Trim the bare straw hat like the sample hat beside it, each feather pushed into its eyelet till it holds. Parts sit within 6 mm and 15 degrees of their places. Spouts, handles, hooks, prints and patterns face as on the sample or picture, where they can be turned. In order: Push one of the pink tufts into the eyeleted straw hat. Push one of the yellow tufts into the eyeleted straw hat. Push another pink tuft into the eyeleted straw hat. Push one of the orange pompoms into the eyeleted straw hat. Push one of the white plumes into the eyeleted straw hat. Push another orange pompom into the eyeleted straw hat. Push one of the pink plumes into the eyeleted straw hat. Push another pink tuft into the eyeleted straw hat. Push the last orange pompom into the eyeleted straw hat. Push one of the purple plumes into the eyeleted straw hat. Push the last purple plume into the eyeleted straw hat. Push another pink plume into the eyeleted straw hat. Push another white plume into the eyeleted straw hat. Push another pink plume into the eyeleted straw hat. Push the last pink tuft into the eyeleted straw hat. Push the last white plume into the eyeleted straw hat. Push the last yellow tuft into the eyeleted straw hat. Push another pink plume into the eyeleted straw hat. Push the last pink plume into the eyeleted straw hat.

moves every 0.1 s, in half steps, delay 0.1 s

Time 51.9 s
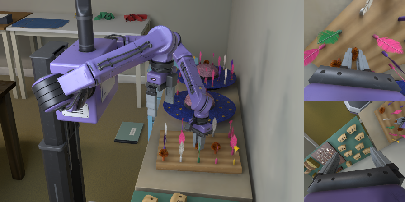C527 R507632501500600500555500584094e433604472 L552726584500600500439500580019e523628651

L499468502
L499440508e497464518
L499422519e494452532
L500408543500494500500e489440554
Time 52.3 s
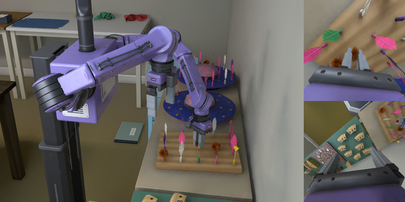C527 R507632501500600500555500584094e433604472 L551720585500600500439500580019e522623653

L500406569502486501500e483436575
L501406589502480501500e475434589
L499406599502478501500e468438595
L498406601502478501500e462440595
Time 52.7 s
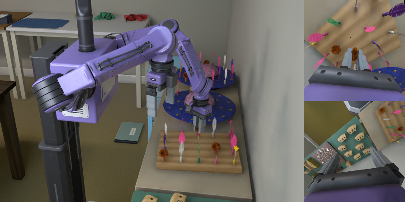C527 R507632501500600500555500584094e433604472 L552705595501600500434501575019e519612666

L498408603501476503500e456446594
L497422609501474503500e451456595
L498442618501472503500e448470598
L499468627502470501500e447488599
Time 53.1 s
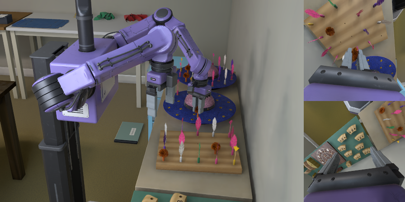C527 R507632501500600500555500584094e433604472 L552690612500600500424501565019e511604682

L500490634502468501500e447502599
L501506638502468501500e446514597
L501512638500468500500e443522594
L501516638500468500500e438526589
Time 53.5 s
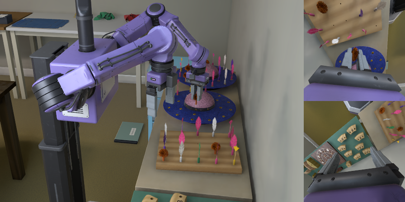C527 R507632501500600500555500584094e433604472 L552688634500600500414500551019e503606699

L499516637502466501500e438536585
L498516639502466501500
L498518639502466501500
L498518639502468501500
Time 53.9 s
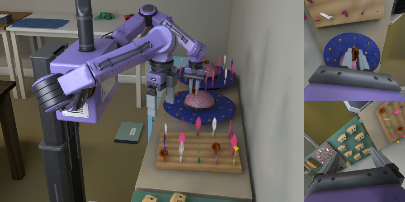C527 R507632501500600500555500584094e433604472 L552690656501600499406501534019e492612713

L499518637502468501500e432556561
L499516637502468501500e435568556
L500518640502466501500
L500520640502466501500
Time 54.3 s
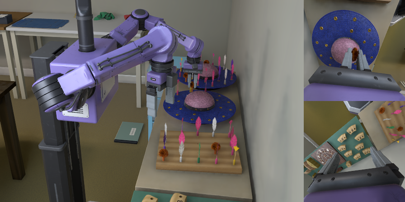C527 R507632501500600500555500584094e433604472 L552693680501600499401501515019e481622723

L500524640502468501500
L500534636502468501500
L498546628502470501500
L497554611502474501500
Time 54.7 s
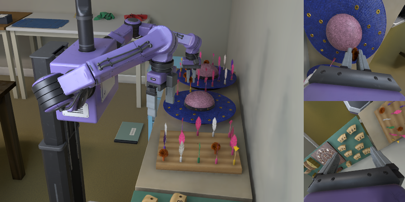C527 R507632501500600500555500584094e433604472 L552697700501600499400501499019e472635727

L497556587502480501500
L498550558502486501500
L500540532
L499526513
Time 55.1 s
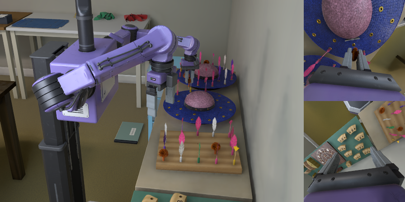C527 R507632501500600500555500584094e433604472 L552705713500600500401500488019e470639728

hold
hold
hold
hold
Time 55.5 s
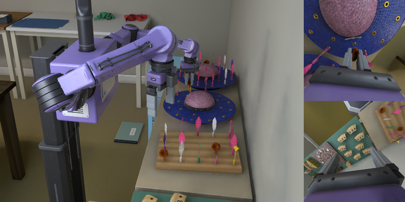C527 R507632501500600500555500584094e433604472 L552708714500600500401500487019e470639728

L500516500
L500532500
L500544500
L500546500
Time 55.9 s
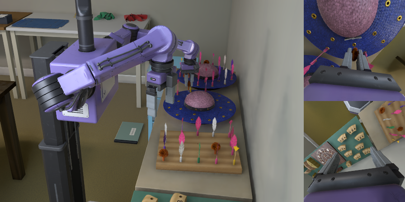C527 R507632501500600500555500584094e433604472 L552712714500600500401500487019e472637728

L500542500
L500536500
L500532500
L500530500
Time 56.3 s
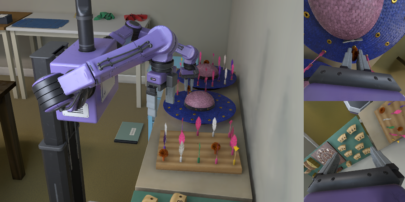C527 R507632501500600500555500584094e433604472 L552718714500600500401500487019e474634727

L500522500
L500516500
L500508500
L500500500
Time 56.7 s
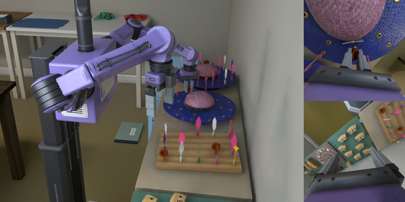C527 R506632501500600500555500584094e433604472 L552719714500600500401500487019e476632726

L498498499
hold
hold
hold
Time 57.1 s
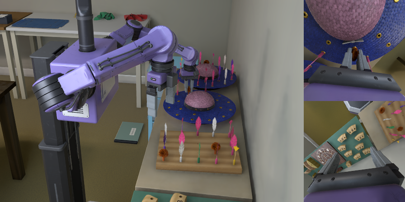C527 R507632501500600500555500584094e433604472 L552719714500600500401500487019e475633726

hold
L500496500
hold
hold
L500496500500500500523
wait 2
